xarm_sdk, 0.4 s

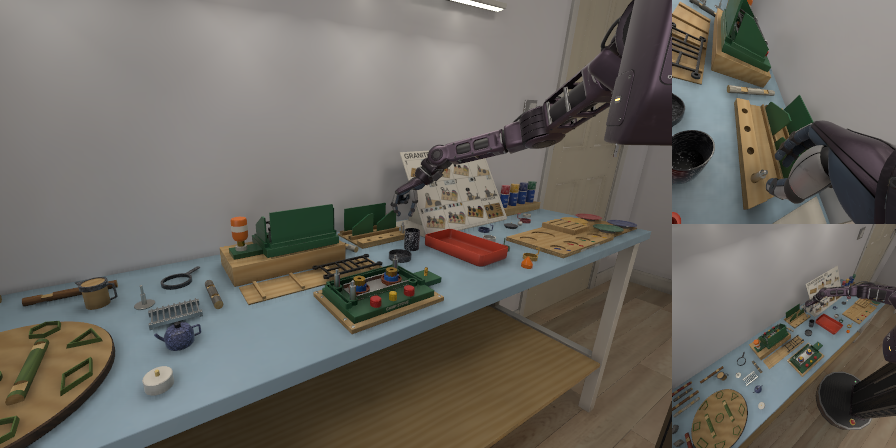R 549 -395 85, 0 0 -100, 95 30 0, 23, tips 13 21 105, 20 57 105, 5 57 105, -8 34 56, -18 33 50. Base. Camera 182 565 355, 52 -80 -29, -84 -55 -1
arm.set_servo_cartesian([548.6, -395.3, 85.2, 179.8, -0.1, 107.3])
arm.set_gripper_position(240)
arm.move_thumb(12.8, 21.5, 104.9)
arm.move_index(20.0, 56.6, 105.0)
arm.move_middle(4.9, 57.0, 105.5)
arm.move_ring(-8.0, 33.7, 55.6)
arm.move_little(-17.8, 32.9, 50.0)
base.move(0.0, 0.0, 0.0)

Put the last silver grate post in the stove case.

arm.set_servo_cartesian([549.4, -397.4, 76.3, 179.8, 0.3, 107.3])
arm.set_gripper_position(239)
arm.move_thumb(13.0, 21.5, 104.9)
arm.move_index(20.0, 56.7, 104.9)
arm.move_middle(4.8, 57.5, 105.6)
arm.move_ring(-8.1, 33.8, 54.8)
arm.move_little(-17.4, 33.3, 49.1)
base.move(0.1, 0.2, 0.0)
